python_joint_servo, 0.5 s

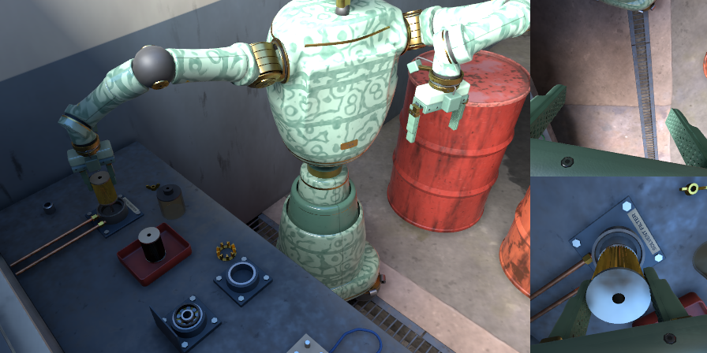R joints 144 58 93 83 37 62 36, 16 -725 137, 0 0 -100, -1 100 0, 54. L joints 122 22 -97 100 -100 108 -137, 406 56 328, 0 0 -100, 0 100 0, 110. Torso joints 340. Base. Camera 1077 -598 958, -71 24 -66, 37 93 -5
right.servo_j([2.514, 1.009, 1.620, 1.441, 0.637, 1.082, 0.621])
right.gripper.move(0.054)
left.servo_j([2.136, 0.376, -1.687, 1.753, -1.740, 1.883, -2.395])
left.gripper.move(0.110)
torso.move(0.340)
base.move(0.000, 0.000, 0.000)

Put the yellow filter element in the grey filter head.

right.servo_j([2.462, 1.126, 1.765, 1.384, 0.668, 0.943, 0.678])
right.gripper.move(0.044)
left.servo_j([2.138, 0.373, -1.687, 1.750, -1.740, 1.884, -2.394])
